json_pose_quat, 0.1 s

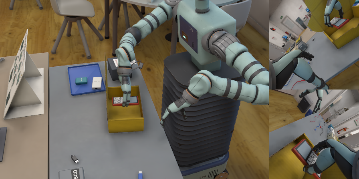R 507 204 117, 12 -4 -99, 26 97 -1, 48, tips 13 8 105, 18 69 105, 4 69 105. L 373 419 142, 0 0 -100, -100 0 0, 81, tips 13 10 103, 18 -89 104, 3 -89 105. Base. Camera 835 1246 1025, -27 -74 -61, -94 34 0
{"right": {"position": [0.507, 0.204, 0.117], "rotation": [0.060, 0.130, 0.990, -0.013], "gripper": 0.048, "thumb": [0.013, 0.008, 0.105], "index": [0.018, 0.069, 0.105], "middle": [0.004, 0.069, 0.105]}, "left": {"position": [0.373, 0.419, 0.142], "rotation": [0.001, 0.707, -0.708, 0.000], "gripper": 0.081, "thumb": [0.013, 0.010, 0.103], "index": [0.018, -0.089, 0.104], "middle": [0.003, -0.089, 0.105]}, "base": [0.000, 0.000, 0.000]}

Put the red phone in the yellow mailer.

{"right": {"position": [0.507, 0.204, 0.113], "rotation": [0.061, 0.130, 0.990, -0.013], "gripper": 0.034, "thumb": [0.014, 0.025, 0.103], "index": [0.018, 0.058, 0.104], "middle": [0.004, 0.062, 0.104]}}
